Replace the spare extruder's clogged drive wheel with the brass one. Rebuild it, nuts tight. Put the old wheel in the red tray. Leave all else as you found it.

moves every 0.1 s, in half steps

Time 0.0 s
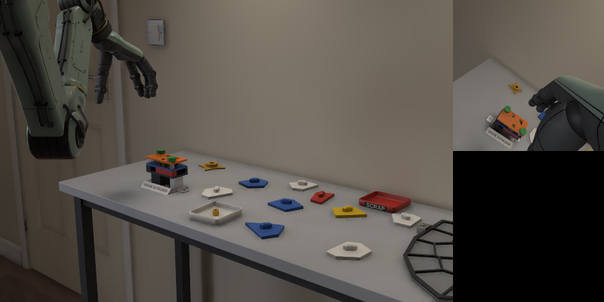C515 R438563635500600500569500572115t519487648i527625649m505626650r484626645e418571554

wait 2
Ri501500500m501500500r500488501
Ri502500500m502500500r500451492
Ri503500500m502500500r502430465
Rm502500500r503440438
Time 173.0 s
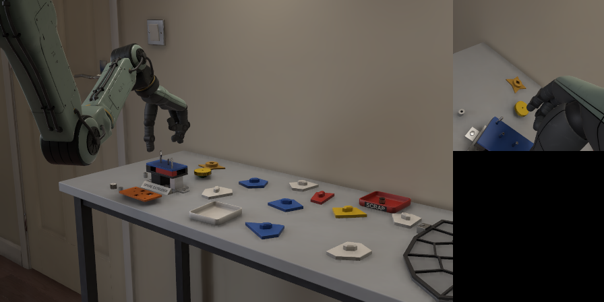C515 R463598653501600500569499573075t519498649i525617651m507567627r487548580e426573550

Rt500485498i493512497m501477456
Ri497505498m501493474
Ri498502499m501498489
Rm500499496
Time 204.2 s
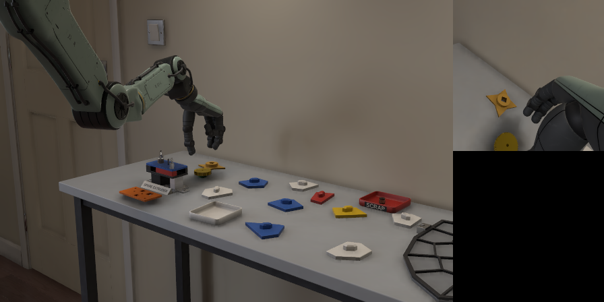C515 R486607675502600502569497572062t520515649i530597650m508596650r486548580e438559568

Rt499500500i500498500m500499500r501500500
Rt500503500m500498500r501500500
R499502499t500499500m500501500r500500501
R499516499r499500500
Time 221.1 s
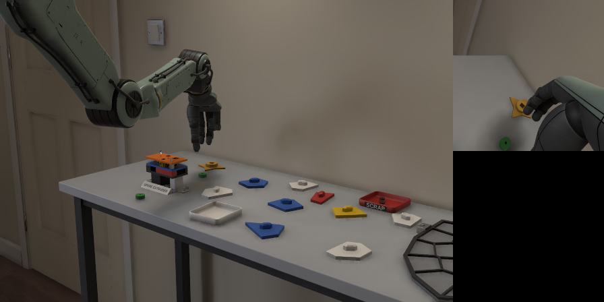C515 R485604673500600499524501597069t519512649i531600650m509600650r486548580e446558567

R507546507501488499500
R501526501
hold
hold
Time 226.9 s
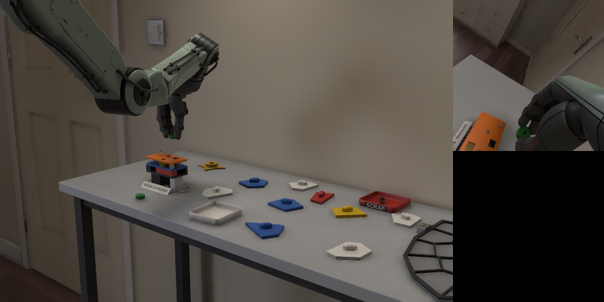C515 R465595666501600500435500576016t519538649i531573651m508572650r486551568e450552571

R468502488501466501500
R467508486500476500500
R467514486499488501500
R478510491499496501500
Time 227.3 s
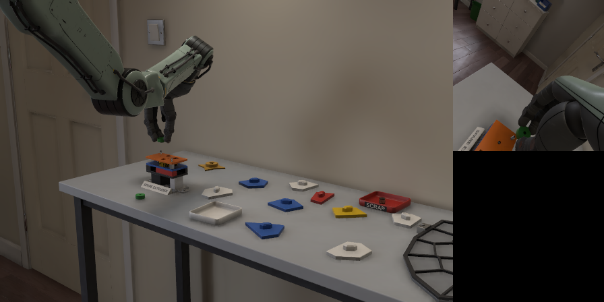C515 R458597664500600500424500565016t519538649i531573651m508572650r486551568e448553571

hold
hold
hold
R500512500
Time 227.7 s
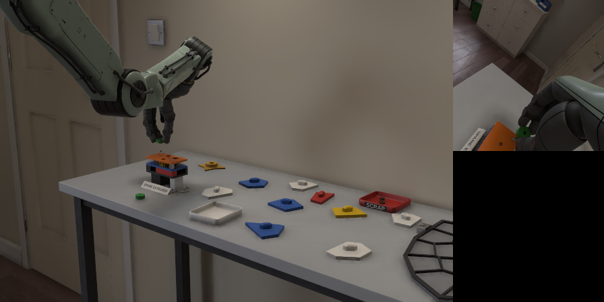C515 R458597664500600500424500565016t519538649i531573651m508572650r486551568e447553571

R499522501
R500524500
R501516501
R501512501
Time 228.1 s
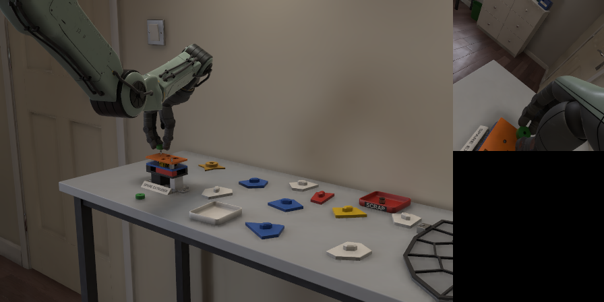C515 R458602664500600500424500565016t519538649i531573651m508572650r486551568e447553571

R500508500
R500506500
R500506500
hold
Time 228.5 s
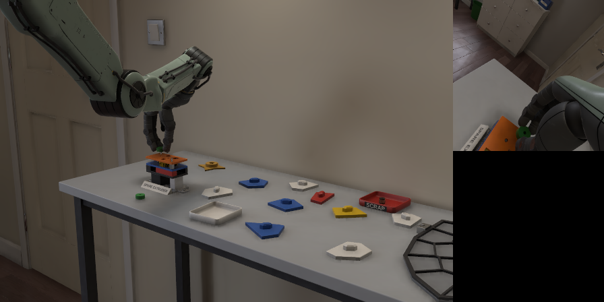C515 R458604664500600500424500565016t519538649i531573651m508572650r486551568e447553571

hold
hold
R500502500
R500506500500502500500
R500504500500518500500
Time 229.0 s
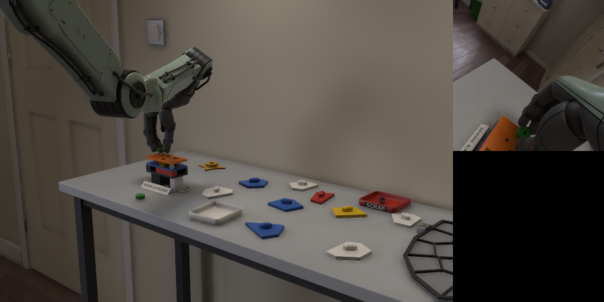C515 R458604664500600500425500566016t519538649i531573651m508572650r486551568e447554571

R500500500500536500500
R501500499500544500500
R501500499500546500500
R500502500501546499500t503512496i499492497
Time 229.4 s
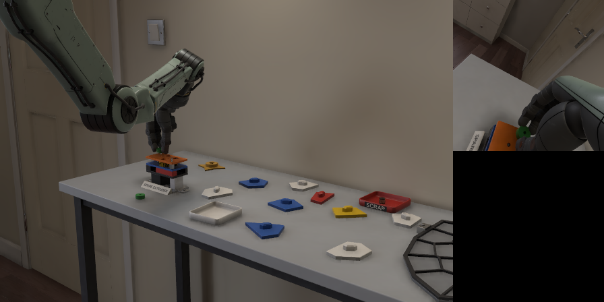C515 R458604664500600500449500586016t519538649i531573651m508572650r486551568e443561564

R500502500501544499500
R500500500500544500500
R500500500500542500500
R500500500500524500500
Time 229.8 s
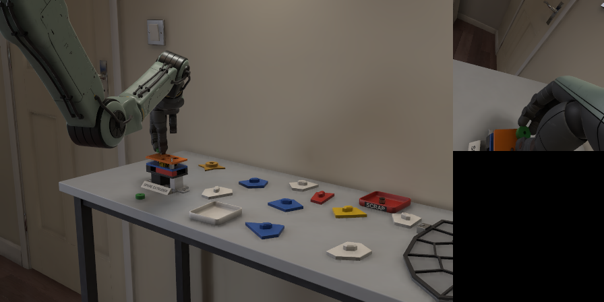C515 R458604664500600500477500597015t519537649i532572650m508571650r486551568e437567558

R500500500500508500500
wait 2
Rt502510498i498494499m500497499
Rt501503500i499498500m500499500
Rt500499500i500501500m500501500
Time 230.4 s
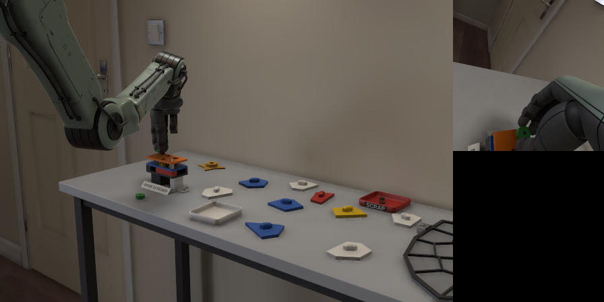C515 R458604664500600500484500599017t519536649i531573651m508571650r486551568e437567557

hold
R500502497t500500499i500501499
R500502494500496500500t500499500i500501500m500501500
R500502494500480500500t500497500i500503500m500503500
R500502497500464500500t500494500i500507500m500509500r500499503
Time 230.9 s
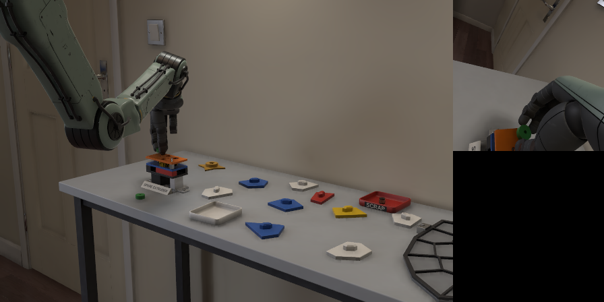C515 R458605663500600500477500597021t519535649i532576650m508574650r486551568e438567557

R500500500500456500500t500492500i499511499m500513499r500498507
R501498501500458500500t500495499i499508499r501497508
R501498501500474500500t500498500i499503500m500504500r500498508
Rm500499500
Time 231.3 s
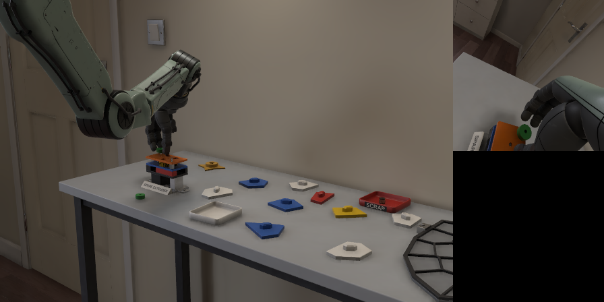C515 R458605663500600500452500588039t519528648i531585649m508586649r487549575e442563562

Rr500500503
Ri500499500m500498500
R499500501r500500501
R492500515
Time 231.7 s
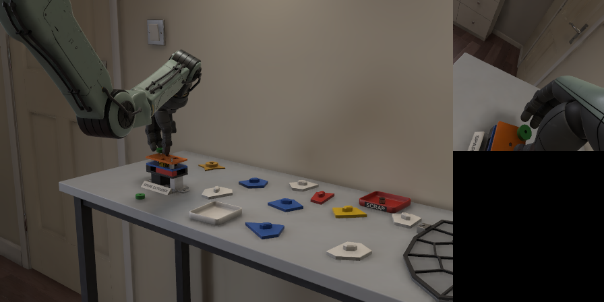C515 R458605663500600500451500587037t519528649i531584650m508584650r487548579e442562562

R484500524
R480500517
R476500506
R476500506t502507499
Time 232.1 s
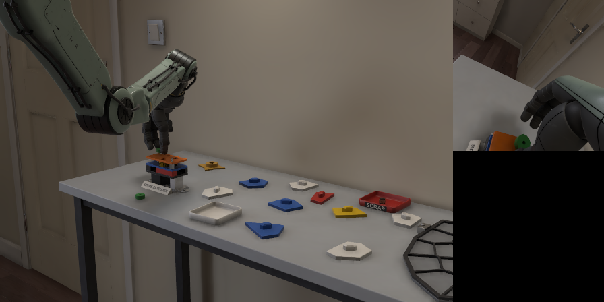C515 R455604667500600500451500587043t517522649i531584650m508584650r486548579e441561565

R478502513t503510499
R483502519t502512498
R490500523t500516498
R501500525t497517497
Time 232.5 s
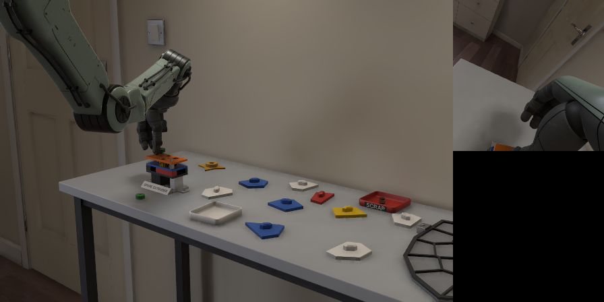C515 R451605668500600499451500587045t525520649i531584650m508584650r486548579e440560566

R511498526t493516498
R519498517t490510498
R526500510t489504499
R524500500t494498500
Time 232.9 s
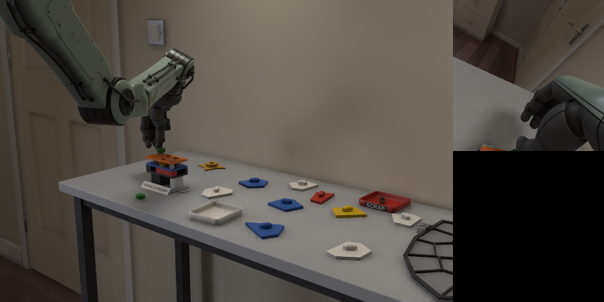C515 R453605673500600500451500587026t520539647i531584650m508584650r486548579e442557570

R518500492t496495501
R512500487t499493501
R509500481t501491502
R502502477t503490502
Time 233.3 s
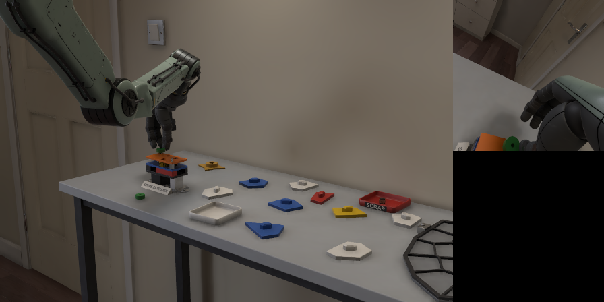C515 R458604671500600501451500587028t514537647i531584650m508584650r486548579e443558568

R494502476t504489502
R485502481t507490502
R478502486t509493502
R474502496t510498501
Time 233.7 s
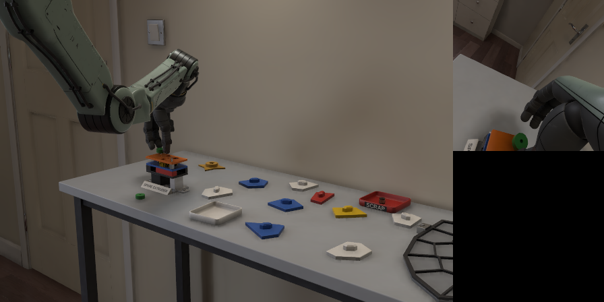C515 R456604667500600500451500587042t515522649i531584650m508584650r486548579e441561565

R476502506t508503501
R481500512t506507500
R485500516t502509499
R491500522t500512499
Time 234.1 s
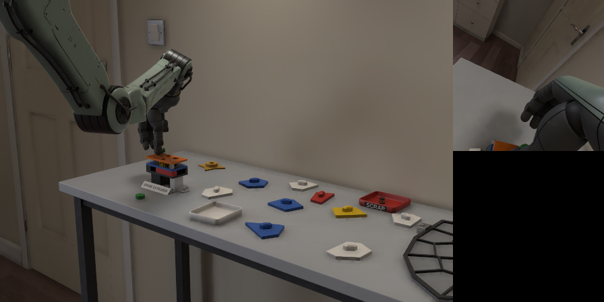C515 R452605668500600500451500587046t525518650i531584650m508584650r486548579e440561566

R500498524t497513498
R511498523t493514498
R519500517t490510498
R525498511
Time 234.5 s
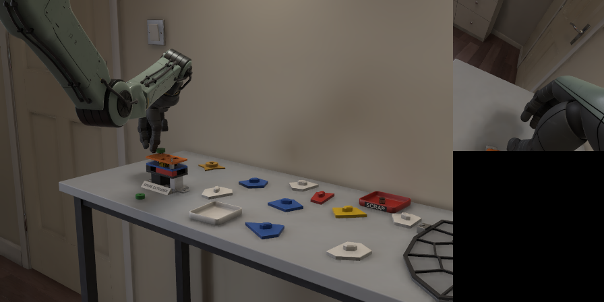C515 R452605672500600500451500587030t530535648i531584650m508584650r486548579e441558569

R529498504t486500500
R526502491t490495501
R516502485t492491501
R506500478t496489502
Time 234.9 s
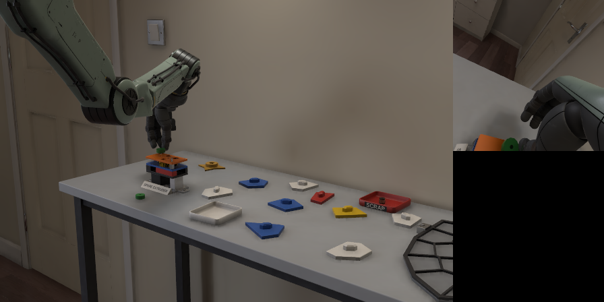C515 R457605671500600500451500587027t514537647i531584650m508584650r486548579e443557569

R499500477t500489502
R493502481t503490502
R485502484t506492502
R480500490t508495501
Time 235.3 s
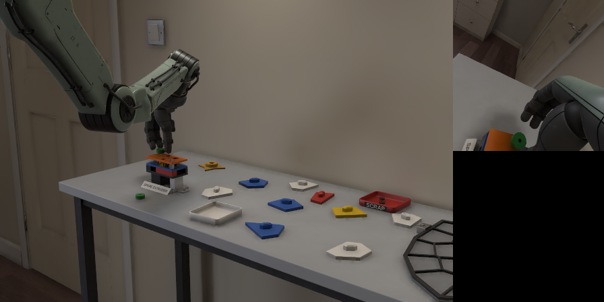C515 R457605667500600500451500587040t512525649i531584650m508584650r486548579e442561565

R477500498t509500500
R478500507t509503500
R480500514t507507499
R485498519t505511499
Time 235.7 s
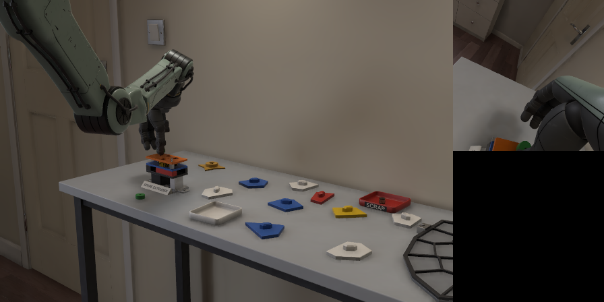C515 R453605668500600500451500587047t522517650i531584650m508584650r486548579e440561565

R493498523t501514499
R501498525t498515498
R511498523t494515498
R519498517t490511498
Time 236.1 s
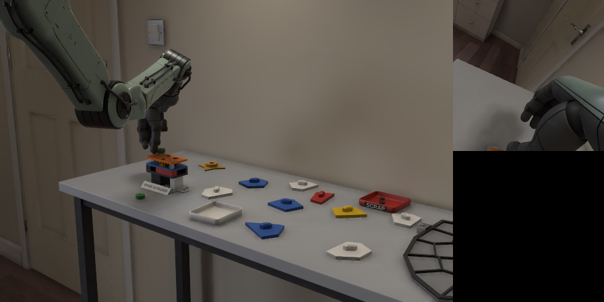C515 R451605671500600499451500587037t531528649i531584650m508584650r486548579e440558568

R526498513
R529498504t485501500
R526500491t489495501
R518500483t492491502
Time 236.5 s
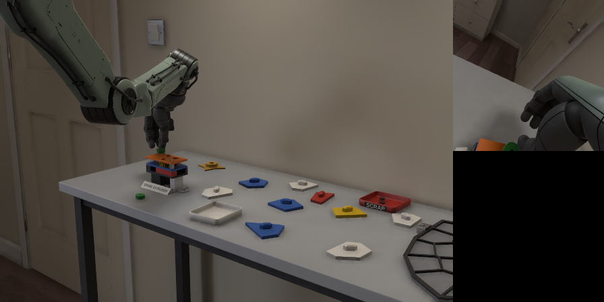C515 R457605672500600500451500587024t517541646i531584650m508584650r486548579e443557569

R506500478t496488502
R496500480t500490502
R491500484t503491502
R484502485t506493501
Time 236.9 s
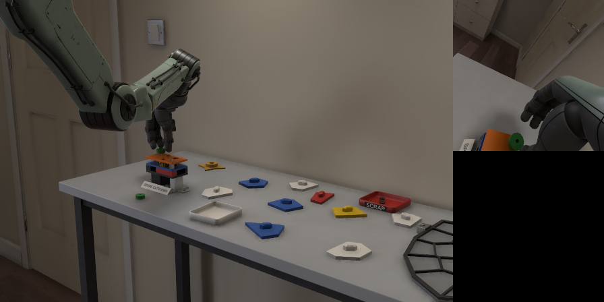C515 R457604668500600501451500587036t510529648i531584650m508584650r486548579e442560566

R480502490t509495501
R477500498t511499501
R478500507t510503500
R481500515t508507500
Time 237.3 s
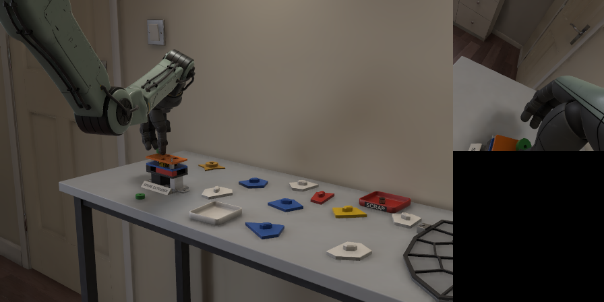C515 R453605667500600500451500587046t519519650i531584650m508584650r486548579e440561565

R486500522t505510499
R494498524t501513499
R503498527t497515498
R513498522t493515498
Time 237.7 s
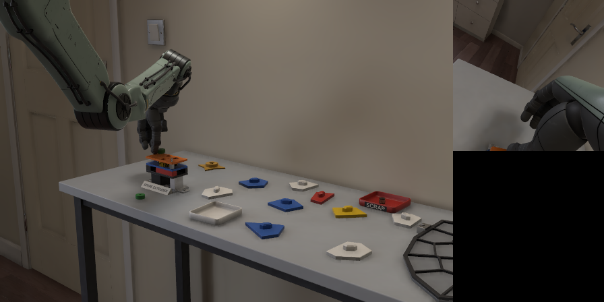C515 R451605671500600499451500587040t530525649i531584650m508584650r486548579e440559568

R521498516t490511498
R528498511t488508499
R529496504t485501500
R525498490t488494501
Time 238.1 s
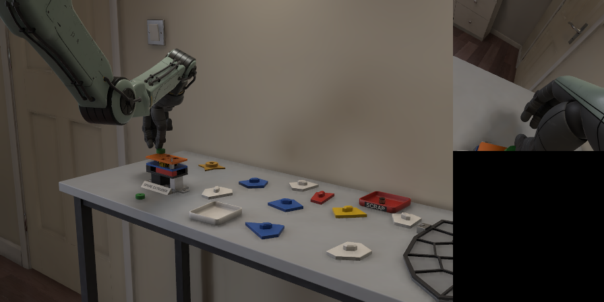C515 R455605673500600500451500587023t522542646i531584650m508584650r486548579e442557569

R518500483t490490501
R505500480t495487502
R497500479t499488502
R491500484t503489502
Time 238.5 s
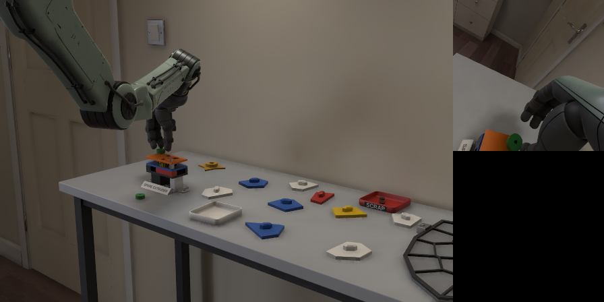C515 R458604669500600501451500587032t510532647i531584650m508584650r486548579e443559566

R484502485t506491502
R480502493t508496501
R477500501t509500501
R478500510t508504500
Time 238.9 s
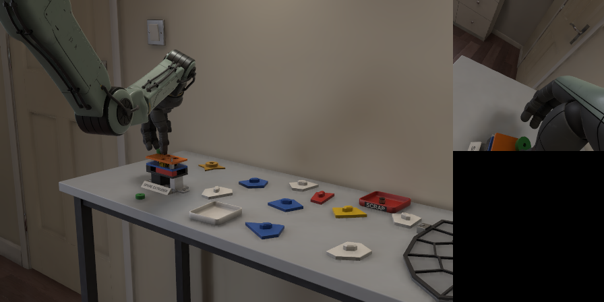C515 R455605667500600500451500587044t515520649i531584650m508584650r486548579e440561564

R480500514t507508500
R474498509t504511499
R471498496t501513499
R497500479t499510499
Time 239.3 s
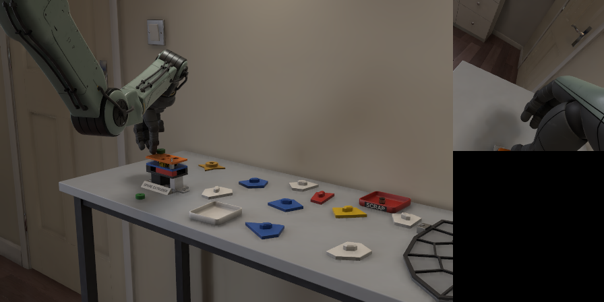C515 R449605667500600500451500587037t523527649i531584650m508584650r486548579e438562564

R527500470t497502500
R547498480t497499500
R551498494
R533500502
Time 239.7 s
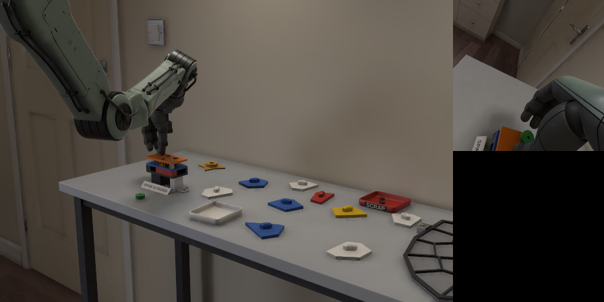C515 R456604663500600501451499587035t520530649i531584650m508584650r486548579e441563562

hold
hold
hold
hold
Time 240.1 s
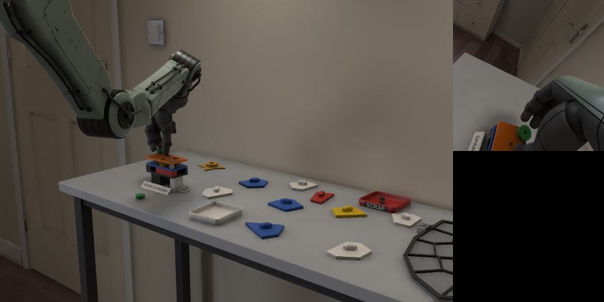C515 R458605663500600500451500587036t520529649i531584650m508584650r486548579e442563562

hold
R512500519
R520500537
R514498547
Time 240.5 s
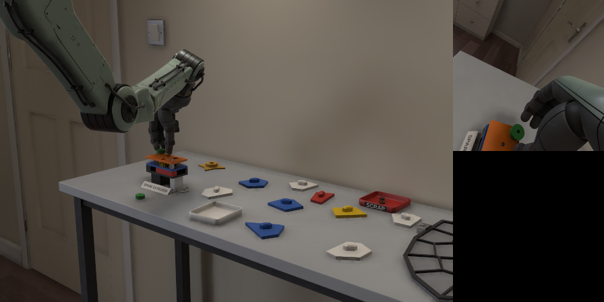C515 R460605666500600500451500587036t520529649i531584650m508584650r486548579e444559566

R500500543
R483498519
R474498493
R482500481
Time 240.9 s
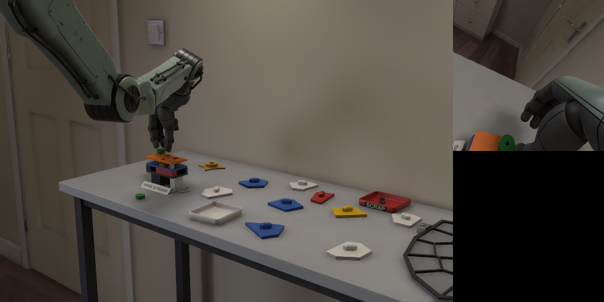C515 R458605672500600500451500587035t518529649i531584650m508584650r486548579e444556569

R496500480
R496502480
R490502481t506498500
R483502482t507498500
